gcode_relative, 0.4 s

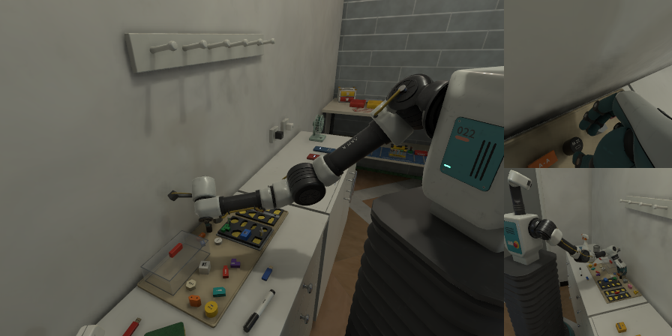R 488 -534 883, 0 0 -100, -21 -98 0, 29, tips 15 25 125, 24 69 126, 6 69 126, -10 40 66, -22 39 60. Base. Camera 545 267 1487, -26 -86 -45, -95 30 -3

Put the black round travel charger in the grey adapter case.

G91 G1 X-0.6 Y0.6 Z-3.5 A0.0 B0.0 C-0.5 S28.7
M100 (middle) 0.0 1.1 0.0
